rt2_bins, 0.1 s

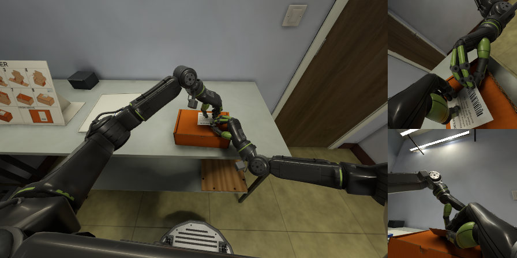R 494 -33 933, 52 78 -34, 58 -2 81, 0, tips 14 39 124, 20 51 125, 4 52 126, -12 56 121, -27 50 109. L 563 -20 919, 13 2 -99, -18 98 0, 17, tips 15 -31 124, 21 -62 125, 4 -63 125, -13 -64 121, -28 -66 109. Base. Head 6 49. Camera 100 7 1348, 66 7 -75, 10 -99 0

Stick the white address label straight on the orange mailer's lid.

0 128 128 128 128 128 128 255 128 128 128 128 128 128 128 128 128 128 128 128 128 128 128 132 128 128 128 128 128 208 128 128 128 128 128 128 128 128 128 128 128 128 128 128 128 128 128 128 128 128
